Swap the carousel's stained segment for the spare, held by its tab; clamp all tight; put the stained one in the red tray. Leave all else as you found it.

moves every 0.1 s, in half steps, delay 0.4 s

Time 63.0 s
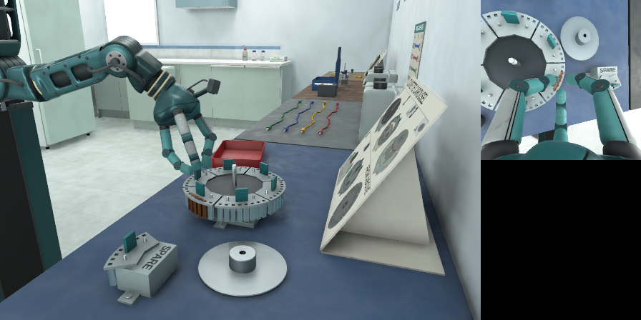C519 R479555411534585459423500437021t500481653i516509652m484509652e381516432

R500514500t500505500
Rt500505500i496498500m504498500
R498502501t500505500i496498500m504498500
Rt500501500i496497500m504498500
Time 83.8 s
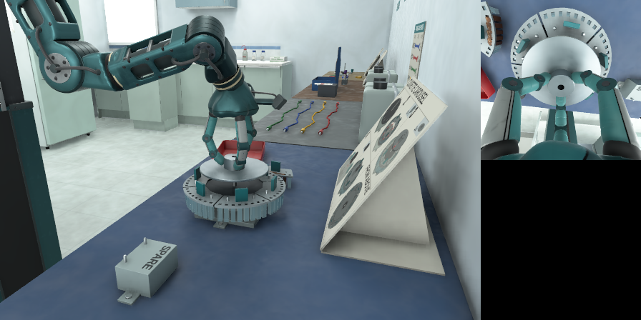C519 R497557424500600500435500424036t500473652i524514652m479512652e422510424

R500522500t500508497i490493496m510494496
R500510500t500499500i500500501m500500501
R500502500t500499500i501501500m499501500
Rt500498500i501501500m499501500
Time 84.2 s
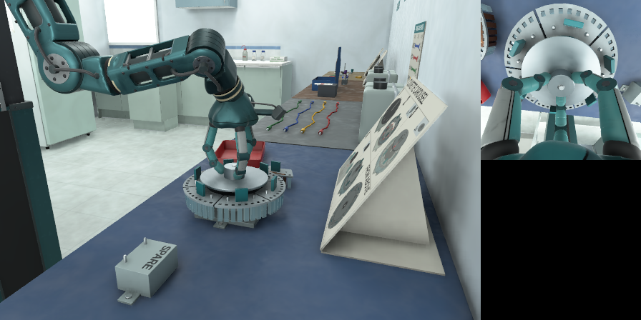C519 R497564424500600500435499424036t500473652i524514652m479512652e421511424

Rt500498500i501501499m499501499
R500502500t500495500i504502500m494503500
Rt500495500i505503499m492504499
Rt500497500i503502500m494504500
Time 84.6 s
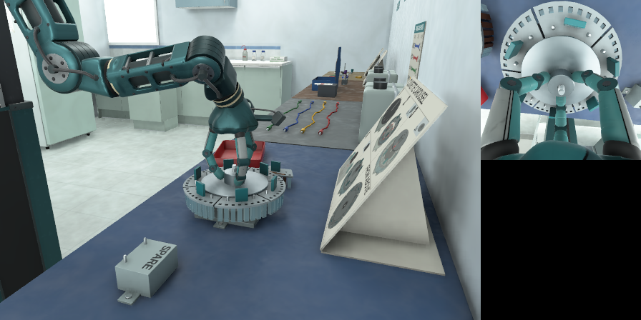C519 R497565424500600500435500424041t500471652i526515653m477513653e421511424

R498496501m497502500
R500478500t500498500i502501500m498501500
R498460501
R497450506499496491500
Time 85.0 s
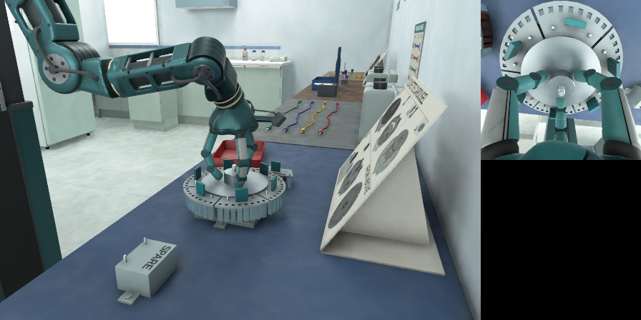C519 R497565424500600500435500424052t500466652i530517652m471517652e421511424

R489452518501492481500
R479464533501488474500
R471480546499484470500
R467494558499480470500
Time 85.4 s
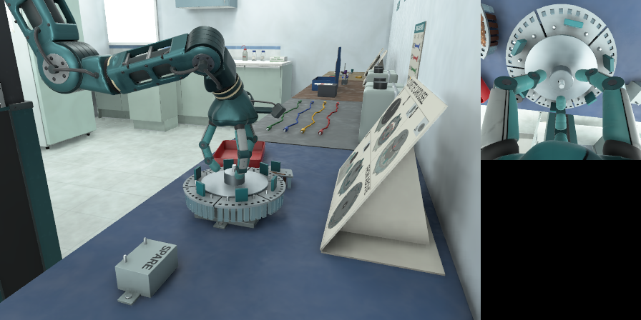C519 R497558425502600499435501424056t500464652i532518653m469518652e420511425

R463504565499476475500
R463512568498470480500
R464518569497466488500
R464524569497466499500
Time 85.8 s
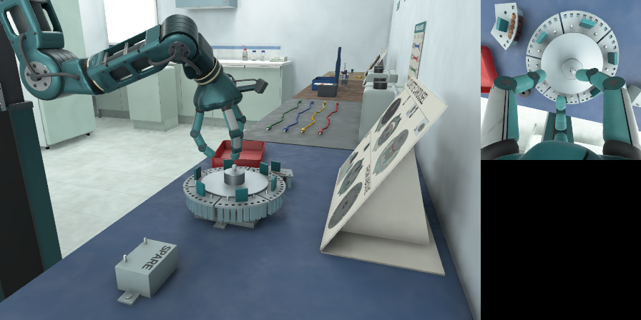C519 R492553434522598501446513417056t500464652i532518653m469518652e406515428

R467526567496468509500
R470530564494470517500
R475534556493474525500
R478538550492478530500
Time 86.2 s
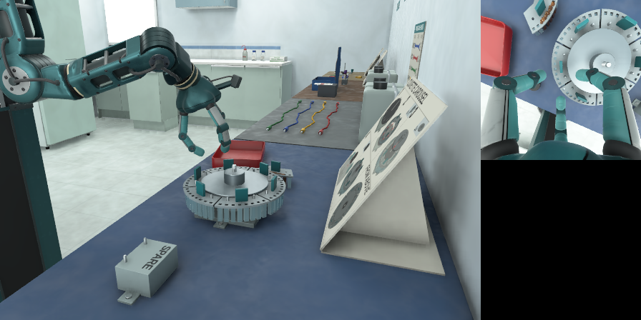C519 R484556448530595505467515407056t500464652i532518653m469518652e396516431

R483540542492482530500
R488540528493488525500
R495538515495492519500
R497524506
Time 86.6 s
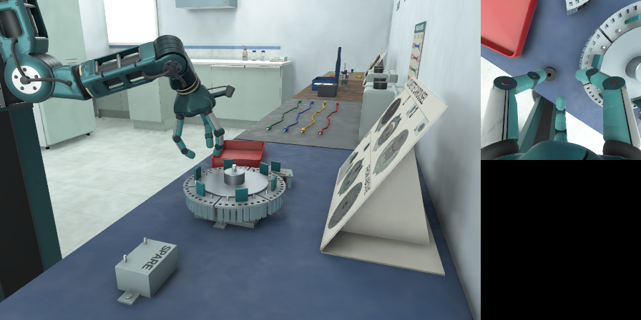C519 R478563460514599504484506402056t500464652i532518653m469518652e402516432

hold
hold
hold
R499520498
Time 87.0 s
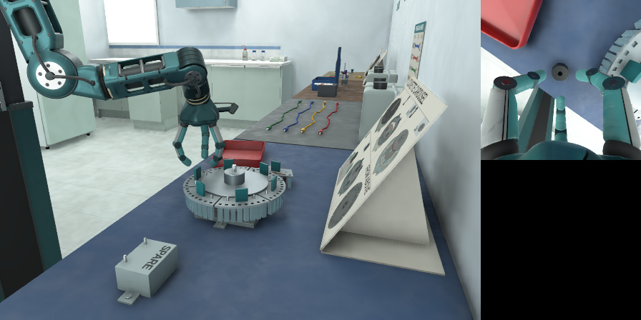C519 R476571464500600500490500401056t500464652i532518653m469518652e410514435

R499540498
R500548500
R500542500t500502500i498499500m502499500
R500528500t500505500i496497500m504498500
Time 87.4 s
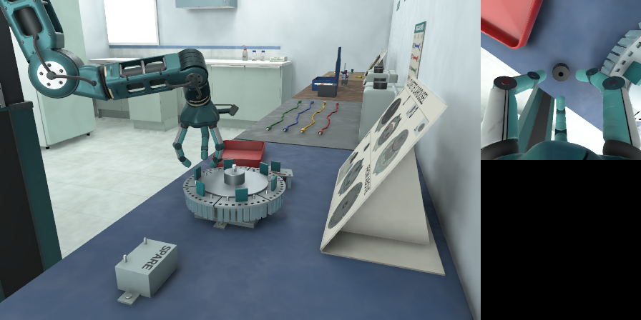C519 R476572464500600500490500401056t500464652i532518653m469518652e409514435

R500514500
R500504500t500505500i496497500m504498500
Rt500505500i496497500m504498500
R500500500i496497500m504498500
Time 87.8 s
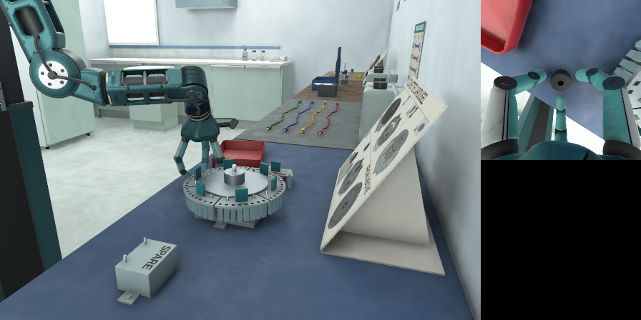C519 R476581464500600500490500401053t500465652i530518652m470517652e410514435

Rt500504500i496497500m504498500
Rt500504500i496497500m504498500
Rt500504500i496497500m504498500
Rt500499500i500500499m504498500
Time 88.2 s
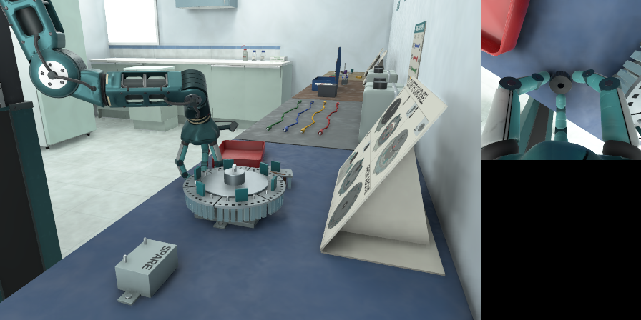C519 R476581464500600500490500401041t500472652i525515652m475515652e410514435

Ri501500500m501499500
R500496500t500511495i486492493m513493494
R500478500t500521491i474485486m523487487
R502454496500498500500i476486487m521488488
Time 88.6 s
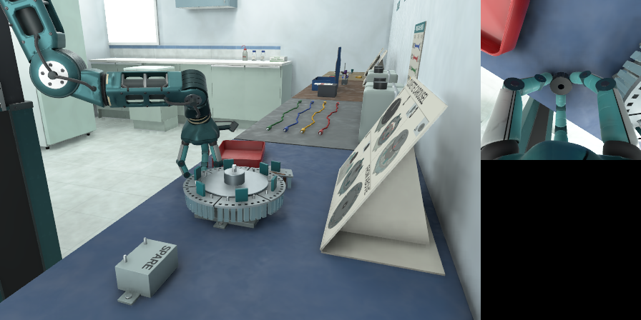C519 R476581464500600500490500401035t500474653i523513653m478513652e410514435

R507430484500496500500t500521491i474485485m524486486
R514414469498494501500t500522490i473484484m525485485
R525412451498492501500t500524488i469482481m528484482
R535420436500490500500t500527486i467481477m531482478
